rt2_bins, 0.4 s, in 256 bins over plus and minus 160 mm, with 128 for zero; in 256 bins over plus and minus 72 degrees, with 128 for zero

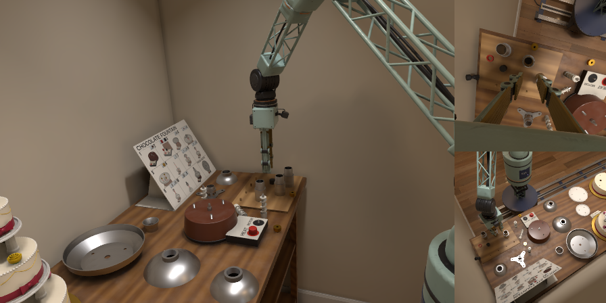R 639 -539 144, 0 2 -100, -9 100 2, 43. Camera 286 708 665, 37 -87 -33, -93 -36 -7

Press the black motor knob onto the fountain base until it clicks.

0 134 67 111 128 128 128 193
